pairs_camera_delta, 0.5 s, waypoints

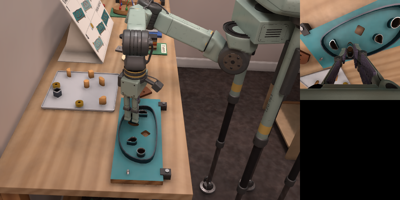R -52 42 977, -6 79 61, -35 55 -76, 20. Base. Camera 687, 6 -79 -60

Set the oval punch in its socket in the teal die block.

position x=-1 y=+9 z=+7 grip=-7 | base forward=+0 left=+0 turn_left=+0.0
